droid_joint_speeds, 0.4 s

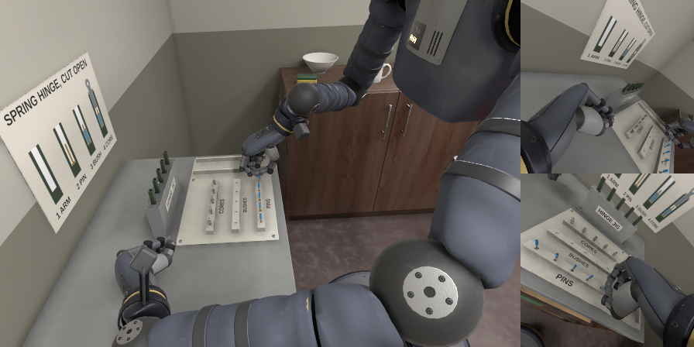R joints 6 26 -43 124 -6 -85 51, 409 -107 24, 1 1 -100, 100 -3 1, 0, tips 17 42 103, 20 53 105, 6 44 73, -10 40 64, -21 39 58. L joints 44 30 -51 45 135 -63 -26, 591 139 68, -37 -86 -34, -92 40 0, 0, tips 14 -39 123, 22 -48 125, 4 -49 125, -12 -51 122, -28 -53 110. Torso joints 790. Base. Camera 436 547 499, -4 -81 -58, -100 7 -3

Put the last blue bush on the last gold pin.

[-0.01, 0.00, 0.00, 0.01, -0.01, 0.00, 0.00, 1.00, 0.000, 0.000, 0.000, 0.000, 0.000, 0.000, 0.000, 0.000, 0.000, 0.000, 0.000, 0.000, 0.000, 0.000, 0.000, 0.00, 0.00, 0.00, 0.00, 0.00, 0.00, 0.00, 1.00, 0.000, 0.000, 0.000, 0.000, 0.000, 0.000, 0.000, 0.000, 0.000, 0.000, 0.000, 0.000, 0.000, 0.000, 0.000, 0.000, 0.000, 0.000, 0.000]
